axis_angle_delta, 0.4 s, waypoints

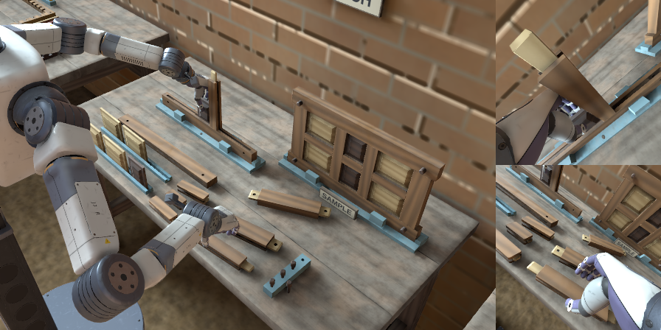R 348 -350 56, -3 17 -98, 98 21 0, 52, tips 15 13 125, 21 80 125, 4 80 125, -12 81 122, -27 83 109. L 670 58 120, -2 -1 -100, -99 13 1, 12, tips 15 -33 125, 21 -62 125, 4 -60 125, -12 -57 121, -28 -58 109. Base. Camera -209 -1052 1098, 52 54 -66, 72 -69 1

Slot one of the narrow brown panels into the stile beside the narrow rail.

right position: 0.0 -0.1 -1.4; gripper: 5.2; thumb: 0.0 0.0 0.0; index: 0.0 0.0 0.0; middle: 0.0 0.0 0.0; ring: 0.0 0.0 0.0; little: 0.0 0.0 0.0
left position: 0.0 0.0 0.0; gripper: 1.5; thumb: 0.0 0.2 0.0; index: 0.0 -0.2 0.0; middle: 0.0 -0.2 0.0; ring: 0.0 -0.2 0.0; little: 0.0 -0.3 0.0
